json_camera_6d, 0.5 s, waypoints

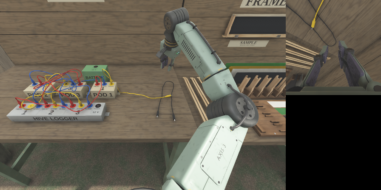R 130 -156 673, 4 48 88, -68 -63 37, 26. Base. Head 0 40. Camera 501, 0 -76 -65
{"arm": {"position": [0.130, -0.156, 0.673], "rotation": [-0.734, 0.610, -0.298, -0.678, -0.634, 0.373], "gripper": 0.026}, "base": [0.000, 0.000, 0.000], "head": [0.000, 0.700]}

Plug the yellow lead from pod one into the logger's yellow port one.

{"arm": {"position": [0.130, -0.156, 0.671], "rotation": [-0.734, 0.611, -0.296, -0.678, -0.635, 0.371], "gripper": 0.026}, "base": [-0.075, 0.000, 0.000], "head": [-0.001, 0.700]}
